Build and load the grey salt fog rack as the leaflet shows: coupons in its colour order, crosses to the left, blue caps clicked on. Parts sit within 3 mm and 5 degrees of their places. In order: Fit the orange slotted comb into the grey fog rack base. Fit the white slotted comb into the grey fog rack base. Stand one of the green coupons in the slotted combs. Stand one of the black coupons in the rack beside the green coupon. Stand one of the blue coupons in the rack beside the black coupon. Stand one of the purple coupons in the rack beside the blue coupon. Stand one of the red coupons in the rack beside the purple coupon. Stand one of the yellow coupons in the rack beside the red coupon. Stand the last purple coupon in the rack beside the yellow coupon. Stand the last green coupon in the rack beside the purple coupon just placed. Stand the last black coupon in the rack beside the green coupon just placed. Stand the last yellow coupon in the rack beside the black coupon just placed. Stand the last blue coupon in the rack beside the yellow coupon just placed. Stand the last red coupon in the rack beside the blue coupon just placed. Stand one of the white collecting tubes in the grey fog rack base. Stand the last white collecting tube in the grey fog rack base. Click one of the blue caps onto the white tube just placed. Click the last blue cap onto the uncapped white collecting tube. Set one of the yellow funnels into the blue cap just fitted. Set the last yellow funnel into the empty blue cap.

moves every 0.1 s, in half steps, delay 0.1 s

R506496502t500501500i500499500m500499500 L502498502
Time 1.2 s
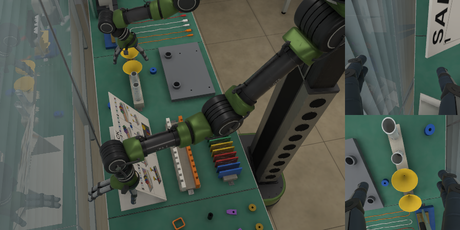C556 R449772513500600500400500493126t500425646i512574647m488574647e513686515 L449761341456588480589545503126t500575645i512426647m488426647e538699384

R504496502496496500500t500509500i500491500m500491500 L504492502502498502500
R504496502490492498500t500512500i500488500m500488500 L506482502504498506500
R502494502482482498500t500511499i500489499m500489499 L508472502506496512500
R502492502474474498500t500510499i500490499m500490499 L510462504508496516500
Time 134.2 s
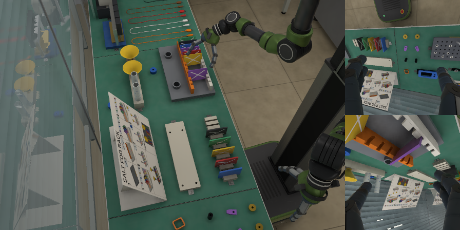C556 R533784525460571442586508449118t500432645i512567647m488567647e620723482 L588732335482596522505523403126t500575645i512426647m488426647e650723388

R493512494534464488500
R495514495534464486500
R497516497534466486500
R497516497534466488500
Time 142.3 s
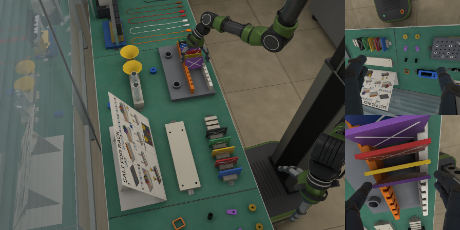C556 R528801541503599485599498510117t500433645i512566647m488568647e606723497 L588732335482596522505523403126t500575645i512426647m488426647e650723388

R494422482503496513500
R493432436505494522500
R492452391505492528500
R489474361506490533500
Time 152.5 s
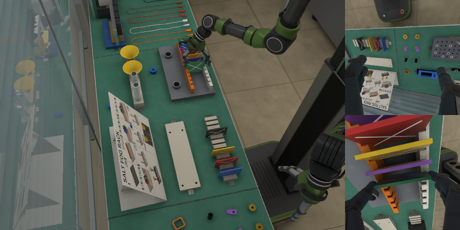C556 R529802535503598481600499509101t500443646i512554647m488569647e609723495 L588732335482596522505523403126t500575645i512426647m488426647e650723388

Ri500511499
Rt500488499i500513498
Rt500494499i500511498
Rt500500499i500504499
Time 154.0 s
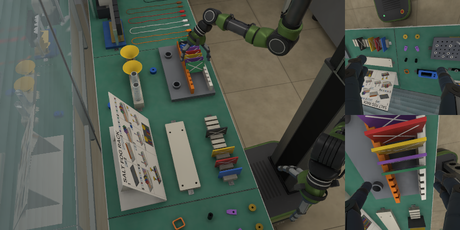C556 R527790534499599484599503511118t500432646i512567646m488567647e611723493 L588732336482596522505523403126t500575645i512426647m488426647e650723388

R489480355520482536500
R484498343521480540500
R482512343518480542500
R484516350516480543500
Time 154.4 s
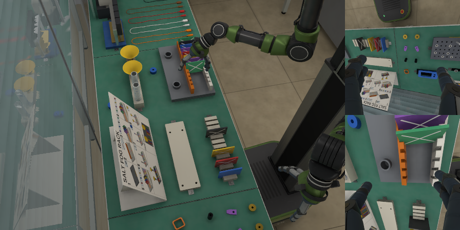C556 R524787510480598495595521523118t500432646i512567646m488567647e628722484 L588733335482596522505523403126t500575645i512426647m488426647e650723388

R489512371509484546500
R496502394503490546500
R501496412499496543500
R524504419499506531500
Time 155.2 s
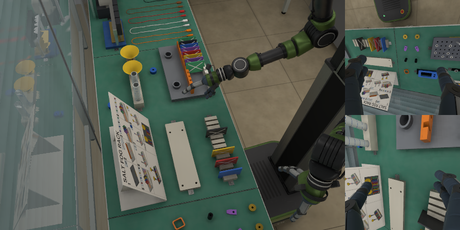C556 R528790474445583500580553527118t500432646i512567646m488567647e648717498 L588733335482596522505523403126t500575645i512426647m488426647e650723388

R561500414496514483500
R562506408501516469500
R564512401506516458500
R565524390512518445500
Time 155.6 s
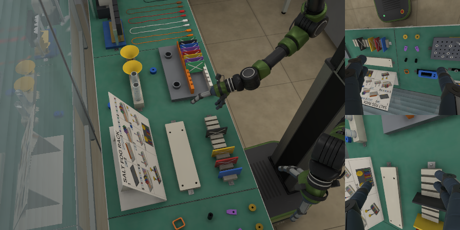C556 R538790459454589503588544518118t500432646i512567646m488567647e642716512 L588732335482596522505523403126t500575645i512426647m488426647e650723388

R564536386516518436500
R552552400515514440500
R538564423512508451500
R521566458507504471500
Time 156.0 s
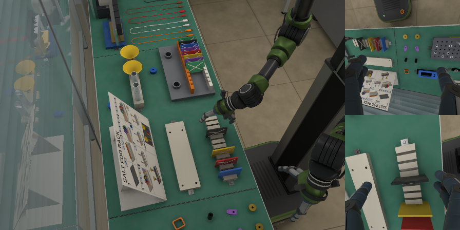C556 R549797441487598515599511511118t500432646i512567646m488567647e625722504 L588733335482596522505523403126t500575645i512426647m488426647e650723388

R509558482
R503550497
R501544502
R500530502
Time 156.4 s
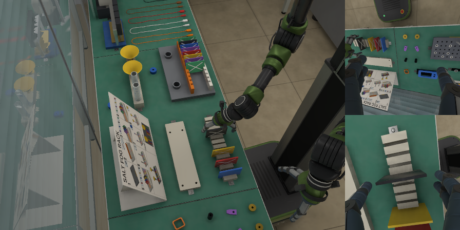C556 R551808437496598517599502510118t500432646i512567646m488567647e618723496 L588733335482596522505523403126t500575645i512426647m488426647e650723388

R500514502500500500500
hold
hold
hold
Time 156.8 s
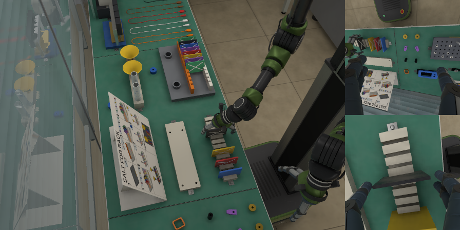C556 R551811437496598517599502511118t500432646i512567646m488567647e617723494 L588733335482596522505523403126t500575645i512426647m488426647e650723388

hold
Rt500511500i500486502m500502500
Ri500482503
R502500500i500483502
Ri500487500
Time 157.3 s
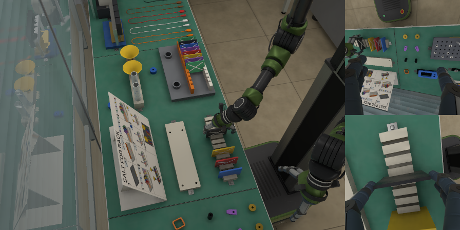C556 R551811438496598517599502511104t500441646i512555648m488569646e617723494 L588733335482596522505523403126t500575645i512426647m488426647e650723388

Rt500504500i500485500
Rt500507500i500482500
Rt500511500i500479499
Rt500514501i500477499
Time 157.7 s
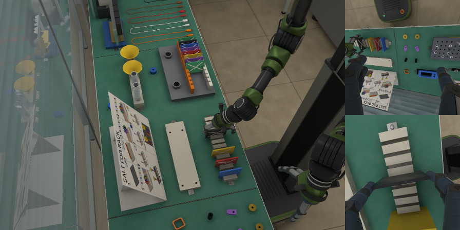C556 R551811437496598517599502510104t500440645i512551648m488569646e617723494 L588733335482596522505523403126t500575645i512426647m488426647e650723388

Rt500517502
Rt500520502
hold
hold
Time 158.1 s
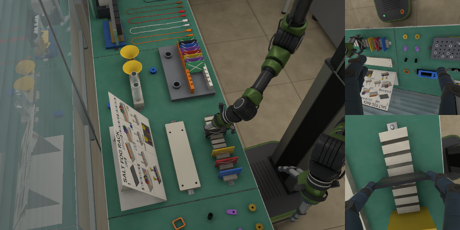C556 R551811437496598517599502510102t500442645i512552648m488569646e617723494 L588733335482596522505523403126t500575645i512426647m488426647e650723388

R501478502
R501456502
R502432500
R501416504498500501500
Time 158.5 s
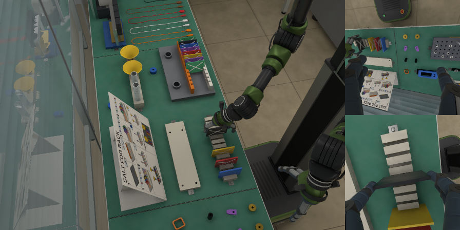C556 R551806438496598517599502510101t500443645i512553648m488569646e618723495 L588733335482596522505523403126t500575645i512426647m488426647e650723388

R496406516492496515500
R489406534488490532500
R480422555482484549500
R472442569477480558500
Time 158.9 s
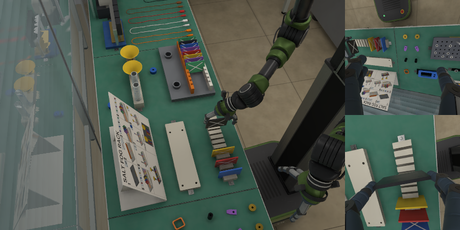C556 R549791440485598512598514513101t500443645i512553648m488569647e623722503 L588733335482596522505523403126t500575645i512426647m488426647e650723388

R467462576478476556500
R467476576481474551500
R466486570485474542500
R467494566492476531500
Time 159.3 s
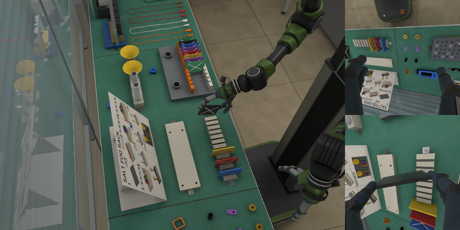C556 R542784453454589496586546522101t500443645i512554648m488569647e639716516 L588732336482596522505523403126t500575645i512426647m488426647e650723388

R467498560498478518500
R465498557502480509500
R458490553505480503500
R451482549506480500500
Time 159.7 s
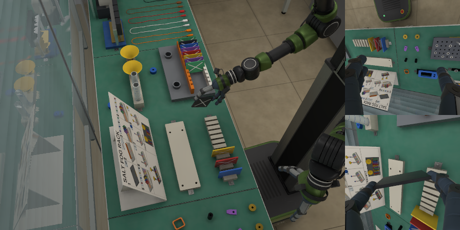C556 R535783463445583487577555532101t500443645i512554648m488569647e652713508 L588732335482596522505523403126t500575645i512426647m488426647e650723388

R457488547509484488500
R471500550514490477500
R483510553516494469500
R486508573514500462500
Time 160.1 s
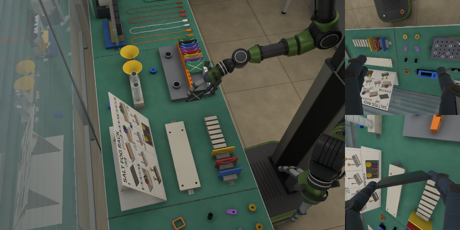C556 R528782471453587487577548542101t500443645i512554648m488569647e651716495 L588732335482596522505523403126t500575645i512426647m488426647e650723388

R483498599511508455500
R489488625503518455500
R497482644495526462500
R508482650489532468500
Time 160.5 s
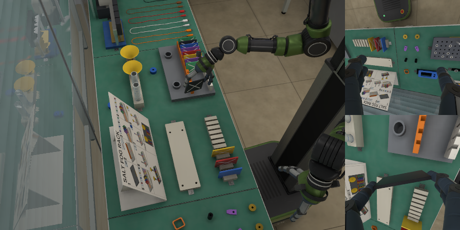C556 R526782488476597493588525539101t500443645i512554648m488569647e642719487 L588732335482596522505523403126t500575645i512426647m488426647e650723388

R515484652485532476500
R518494651484532480500
R516508650484530482500
R513530631485524484500
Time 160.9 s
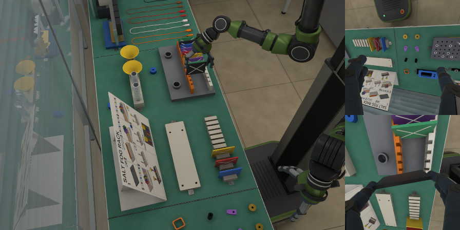C556 R529780514488599487597514519101t500443645i512554648m488569647e629722483 L588732335482596522505523403126t500575645i512426647m488426647e650723388

R507552603489518487500
R505560563494512490500
R503554530497506495500
R502536509
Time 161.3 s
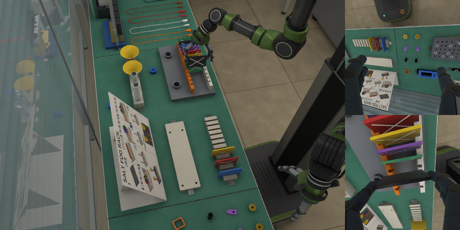C556 R530789531495598481599507508101t500443645i512554648m488569647e617723488 L588732336482596522505523403126t500575645i512426647m488426647e650723388

hold
hold
R502500500
hold
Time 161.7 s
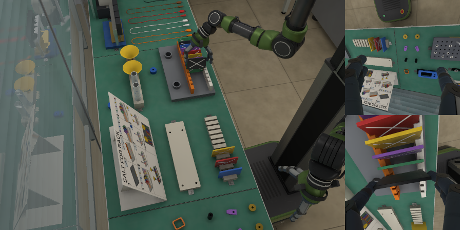C556 R530792531495598481599507508101t500443645i512554648m488569647e616723489 L588732335482596522505523403126t500575645i512426647m488426647e650723388

hold
R500504500498502500500
R500508498495502497500
R503510497
R505510497
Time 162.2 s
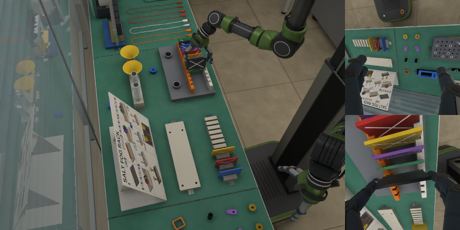C556 R530793531495598480600506507101t500443645i512554648m488569647e615723489 L588732335482596522505523403126t500575645i512426647m488426647e650723388

R507510498
R509510496
R509512496
R505514495500498500500
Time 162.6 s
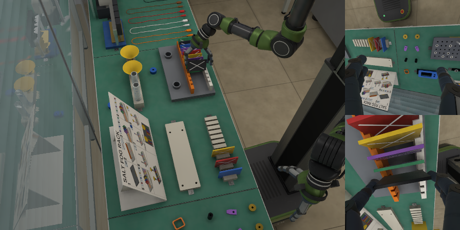C556 R531795531496598479600505507101t500443645i512554648m488569647e615723490 L588732335482596522505523403126t500575645i512426647m488426647e650723388

R500518492501498496500
R497522489502496490500
R497522489503496488500
R496520491503496488500
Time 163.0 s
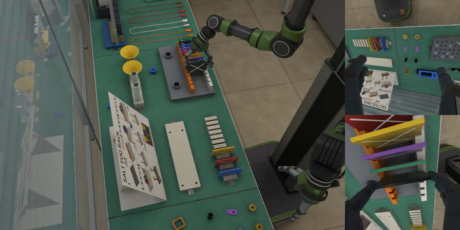C556 R531798529499598480600503508101t500443645i512554648m488569647e615723490 L588732335482596522505523403126t500575645i512426647m488426647e650723388

R500514494
R501508496
hold
R502500500
